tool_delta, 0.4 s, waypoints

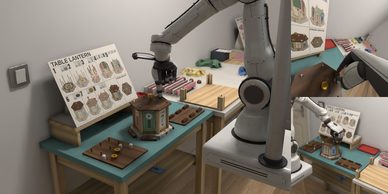R 50 551 1509, 0 100 0, 13 0 99, 8, tips 19 46 177, 23 88 178, 9 63 99, -14 58 89, -30 57 80. Base. Camera 720, -1 35 94, 100 3 0

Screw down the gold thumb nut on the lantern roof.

R501500500500500500505t494497500i508503500m500500499l500500500 B500500500
